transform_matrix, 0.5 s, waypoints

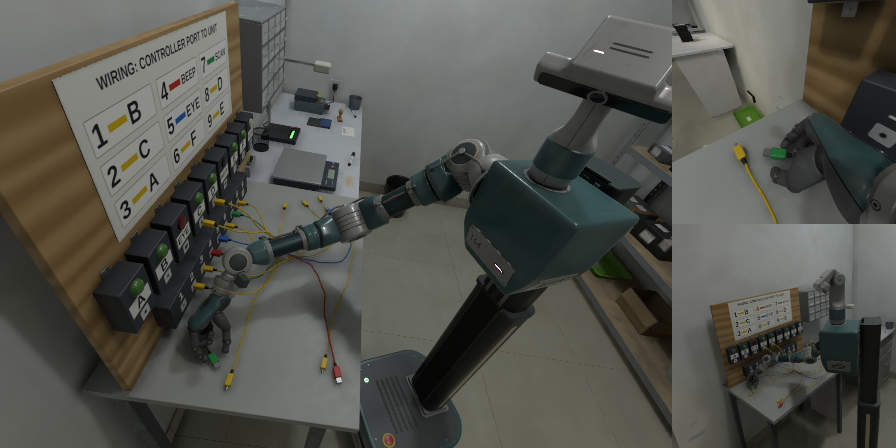R 666 -74 796, -14 59 -80, 97 24 1, 19, tips 15 23 124, 15 70 125, 7 44 75, -10 40 66, -21 39 59. Base. Camera 610 337 1562, -32 -69 -65, -94 30 15
matrix: -0.196 0.970 -0.142 0.666 0.774 0.241 0.586 -0.074 0.603 0.005 -0.798 0.796; gripper: 0.019; thumb: 0.015 0.023 0.124; index: 0.015 0.070 0.125; middle: 0.007 0.044 0.075; ring: -0.010 0.040 0.066; little: -0.021 0.039 0.059
base: 0.000 0.000 0.000

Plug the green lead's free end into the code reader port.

matrix: -0.187 0.973 -0.135 0.667 0.776 0.231 0.586 -0.074 0.602 0.005 -0.799 0.797; gripper: 0.011; thumb: 0.015 0.028 0.124; index: 0.015 0.065 0.125; ring: -0.010 0.041 0.065
